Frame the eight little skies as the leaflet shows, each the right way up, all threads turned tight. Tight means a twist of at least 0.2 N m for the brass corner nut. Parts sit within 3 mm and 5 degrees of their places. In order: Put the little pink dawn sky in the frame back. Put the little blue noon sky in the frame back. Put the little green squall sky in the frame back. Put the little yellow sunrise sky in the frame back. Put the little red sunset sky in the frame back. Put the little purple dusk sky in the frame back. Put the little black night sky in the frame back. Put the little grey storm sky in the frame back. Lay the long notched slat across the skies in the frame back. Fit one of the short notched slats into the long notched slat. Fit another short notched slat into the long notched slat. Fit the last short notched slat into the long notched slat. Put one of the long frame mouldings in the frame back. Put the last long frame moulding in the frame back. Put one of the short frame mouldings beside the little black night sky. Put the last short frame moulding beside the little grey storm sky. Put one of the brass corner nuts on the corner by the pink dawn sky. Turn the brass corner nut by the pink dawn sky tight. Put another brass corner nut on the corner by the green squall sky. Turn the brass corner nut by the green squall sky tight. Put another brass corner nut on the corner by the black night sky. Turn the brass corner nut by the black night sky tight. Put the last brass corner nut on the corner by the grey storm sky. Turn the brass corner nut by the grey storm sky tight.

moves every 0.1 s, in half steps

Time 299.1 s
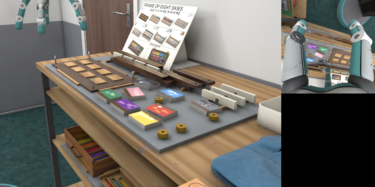C521 R444527450500600500508500600158t500410647i585472647m553573647r447573647l415472647e373396476

R499498499
B502498503
B506491511
B511482522
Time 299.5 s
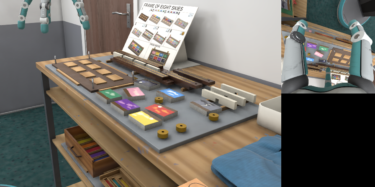C521 R446526451500600500505500600158t500410647i585472647m553573647r447573647l415472647e374396475

B517473533
B524466542
R500500497 B529459550
B533454558
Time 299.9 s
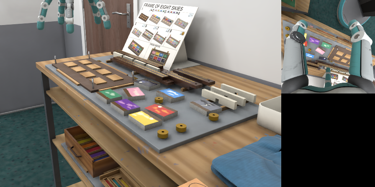C521 R460527451500600500492500600158t500410647i585472647m553573647r447573647l415472647e384396467

B536450564
B538447568
B539446570
B540446570
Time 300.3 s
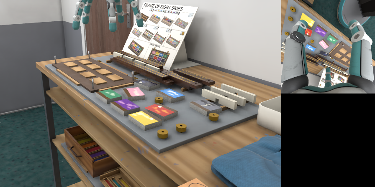C521 R481527457500600500472500596158t500410647i585472647m553573647r447573647l415472647e403396457

B539446569
B537449566
B534453561
B530458554
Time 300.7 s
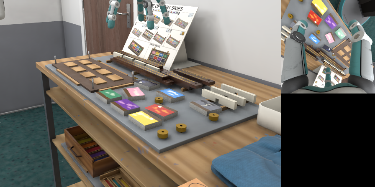C521 R500527466500600500454500589158t500410647i585472647m553573647r447573647l415472647e423396451

R496498502 B525463546
B520471537
B514479527
B508488516
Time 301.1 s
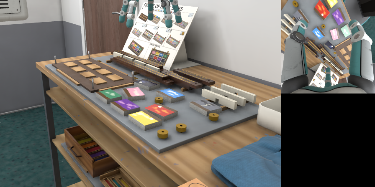C521 R509527473500600500445500584158t500410647i585472647m553573647r447573647l415472647e435396450

hold
hold
hold
hold
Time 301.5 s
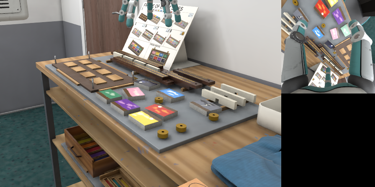C521 R508526474500600500445500583158t500410647i585472647m553573647r447573647l415472647e436396450

hold
hold
hold
hold
R499500499
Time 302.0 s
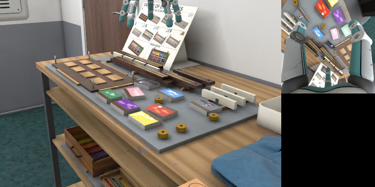C521 R509527473500600500445500583158t500410647i585472647m553573647r447573647l415472647e436396450

R499512499e501514501
R499528499e500530500
R499542499e501542501
R500548497e504546501
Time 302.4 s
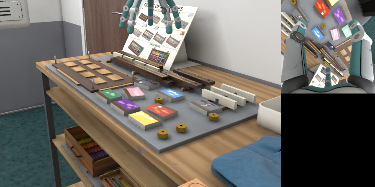C521 R509533474500600500445500583158t500410647i585472647m553573647r447573647l415472647e437402450

R500548497e504546501
R497544497e501544501
R497534497e496540499
R499518499e493530499
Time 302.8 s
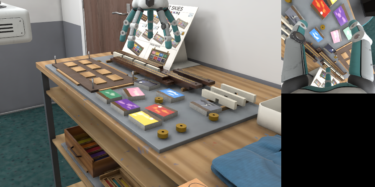C521 R509542473500600500445500583158t500410647i585472647m553573647r447573647l415472647e437411450

hold
hold
hold
hold
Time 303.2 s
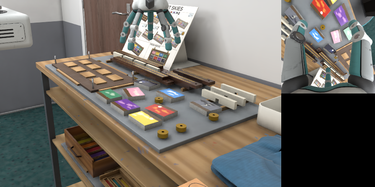C521 R509543473500600500445500583158t500410647i585472647m553573647r447573647l415472647e436413450

hold
Ri502499499l498499499
Ri510497495l490497495
Ri519494489l481494489
Ri518494489l482494489
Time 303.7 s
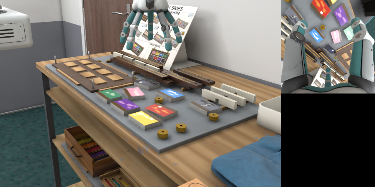C521 R509543473500600500445500583158t500410647i594470643m553573647r447573647l406470643e436413450

Ri516495489l484495489
Ri512496490l488496490
hold
Ri505499496l495499496
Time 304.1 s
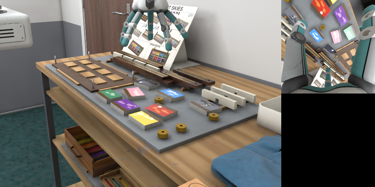C521 R509543473500600500445500583158t500410647i610464631m553573647r447573647l390464631e436413450

hold
R499500499500504500500t500504500i501500500m498497500r502497500l499500500
R497502497500510500500t500507500m496494500r504494500
R496508499500528500500t500510500m494492500r506492500
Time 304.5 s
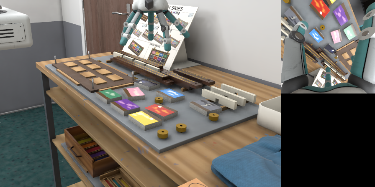C521 R509543474500600500448500585156t500414647i613463629m551570647r449570647l387463629e436413450

R492518500500550500500t500511500m494491500r506491500
R487532505500566500500t500509500m494491500r506491500
R483546506500578500500t500507500m494491500r506491500
R479554508500582500500t500505500m493491500r507491500
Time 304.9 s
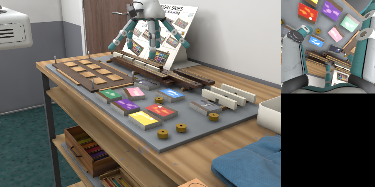C521 R506550475500600500492500600131t500426647i613464629m543559647r457559647l387464629e439415452

R472558510500584500500t500505500m493491500r507491500
R471560511501584499500t500506500m493491500r507491500
R471560511501582499500t500507500m493491500r507491500
R472558510500582500500t500508500m493491500r507491500
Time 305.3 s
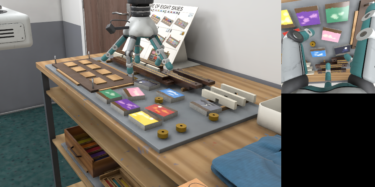C521 R501564477500600500551500586109t500433647i613464629m535548647r465548647l387464629e445418455

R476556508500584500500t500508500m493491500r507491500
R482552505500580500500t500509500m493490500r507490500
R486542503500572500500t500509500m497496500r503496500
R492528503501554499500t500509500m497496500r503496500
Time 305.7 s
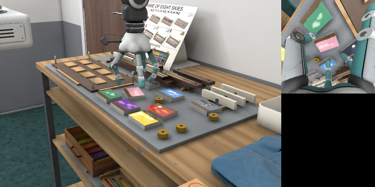C521 R497575479500600500590501543085t500443647i613464629m528539647r472539647l387464629e451424460

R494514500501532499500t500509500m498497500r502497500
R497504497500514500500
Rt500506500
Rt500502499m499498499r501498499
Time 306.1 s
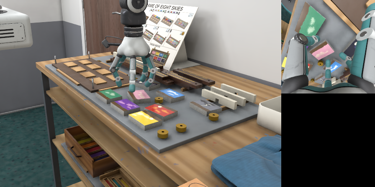C521 R496577479500600500596500528075t500452647i613464629m526536647r474536647l387464629e452425460

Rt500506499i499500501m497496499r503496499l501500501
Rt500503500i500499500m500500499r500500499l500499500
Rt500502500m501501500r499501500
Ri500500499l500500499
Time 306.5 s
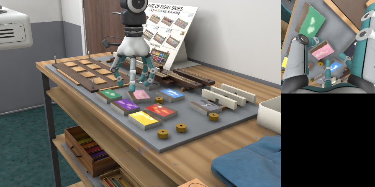C521 R496577479500600500596500529070t500456647i612463630m525535646r475535646l388463630e452425460

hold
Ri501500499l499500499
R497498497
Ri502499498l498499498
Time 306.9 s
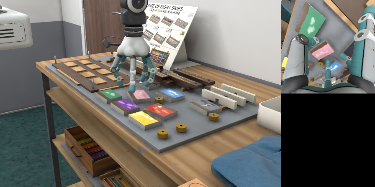C521 R496577479500600500596500529072t500456646i610464632m526536646r474536646l390464632e452425460

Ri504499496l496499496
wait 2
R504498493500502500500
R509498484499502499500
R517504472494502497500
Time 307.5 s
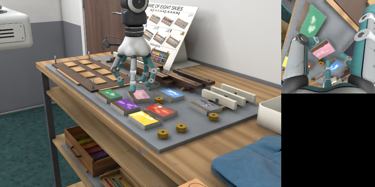C521 R497577478500600499596500528072t500456646i611464631m526536646r474536646l389464631e452425459

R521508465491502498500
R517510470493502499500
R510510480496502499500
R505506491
